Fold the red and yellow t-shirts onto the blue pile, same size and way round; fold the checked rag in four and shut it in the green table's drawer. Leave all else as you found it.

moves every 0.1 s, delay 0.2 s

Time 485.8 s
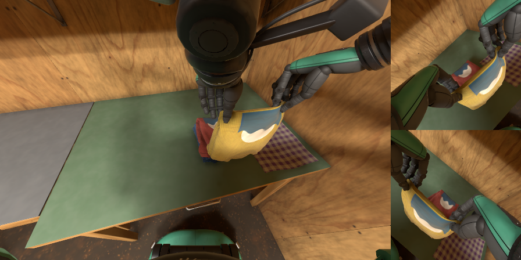C546 R556549317486599494457500590003t516541624i524556627m505563624r487553622l472555609e630529243 L520548309515599499493500400002t515460625i519443626m503444625r487451622l472449610e427483278 E500540

hold
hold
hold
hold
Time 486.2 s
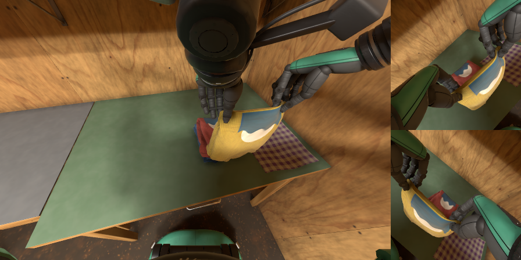C546 R556548317486599494457500590003t516541624i524556627m505563624r487553622l472555609e631529243 L520548309515599499493500400002t515460625i519443626m503444625r487451622l472449610e427483278 E500540

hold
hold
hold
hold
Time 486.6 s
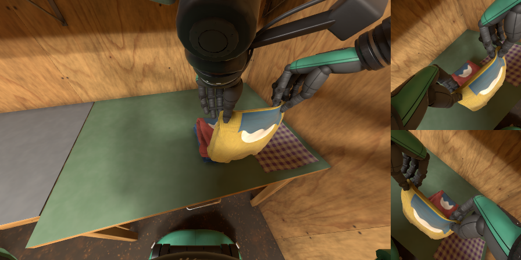C546 R556548317486599494457500590003t516541624i524556627m505563624r487553622l472555609e631529243 L520548309515599499493500400002t515460625i519443626m503444625r487451622l472449610e427483278 E500540

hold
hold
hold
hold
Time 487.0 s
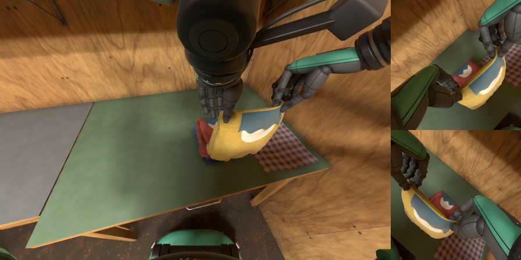C546 R556548317486599494457500590003t516541624i524556627m505563624r487553622l472555609e630529243 L520548309515599499493500400002t515460625i519443626m503444625r487451622l472449610e427483278 E500540

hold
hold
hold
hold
